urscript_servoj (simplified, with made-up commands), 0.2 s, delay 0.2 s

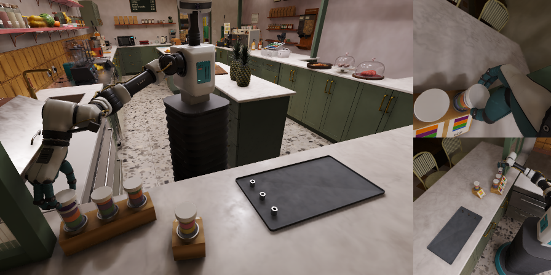R joints 20 69 75 48 -70 28, 429 -712 181, 0 0 -100, 74 -67 0, 50, tips 15 13 124, 24 77 125, 6 78 125, -10 42 56, -22 41 52. Torso joints 429. Base. Camera 995 -622 580, -73 49 -48, 57 82 -2
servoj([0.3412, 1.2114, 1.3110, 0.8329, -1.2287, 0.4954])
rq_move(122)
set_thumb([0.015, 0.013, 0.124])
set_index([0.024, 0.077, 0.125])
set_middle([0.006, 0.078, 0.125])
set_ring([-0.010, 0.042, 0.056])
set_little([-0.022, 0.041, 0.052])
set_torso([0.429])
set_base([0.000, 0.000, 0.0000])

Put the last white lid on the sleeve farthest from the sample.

servoj([0.3525, 1.1926, 1.2972, 0.8159, -1.2258, 0.4841])
rq_move(162)
set_thumb([0.016, 0.035, 0.120])
set_index([0.023, 0.066, 0.123])
set_middle([0.006, 0.067, 0.122])
set_little([-0.021, 0.041, 0.052])
set_base([0.000, 0.000, 0.0001])
